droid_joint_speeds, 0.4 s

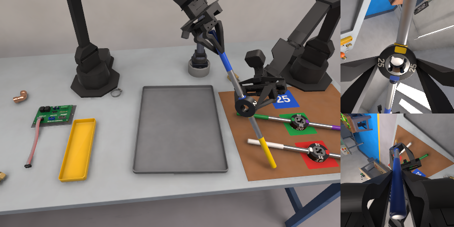R joints 59 8 72 3 55 -66, 330 -2 324, 33 62 -71, -71 -34 -62, 16. L joints 54 13 126 20 -53 -46, 407 83 188, 78 -62 4, 50 67 54, 59. Camera 839 -132 647, -67 -1 -75, 2 100 -2

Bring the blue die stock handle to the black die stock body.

[0.18, -0.07, 0.18, -0.62, -0.21, 2.34, 0.92, 0.00, 0.00, 0.00, 0.01, 0.00, 0.00, 0.25]
